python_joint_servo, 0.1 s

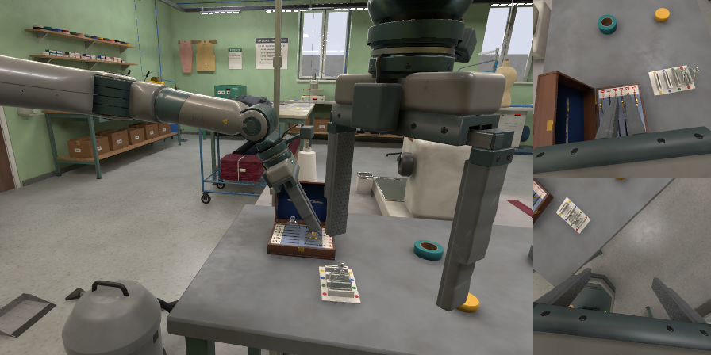R joints 93 42 -83 89 -88 98 -133, 666 -282 206, 0 0 -100, 0 -100 0, 128. L joints 81 19 -91 65 -102 53 -169, 839 45 58, 39 -31 -87, -61 -79 1, 14. Torso joints 743. Camera 431 -465 364, 47 84 -29, 87 -48 1
right.servo_j([1.615, 0.735, -1.452, 1.552, -1.543, 1.718, -2.319])
right.gripper.move(0.128)
left.servo_j([1.412, 0.328, -1.588, 1.137, -1.775, 0.927, -2.942])
left.gripper.move(0.014)
torso.move(0.743)

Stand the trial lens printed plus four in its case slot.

left.servo_j([1.445, 0.335, -1.581, 1.165, -1.764, 0.959, -2.925])
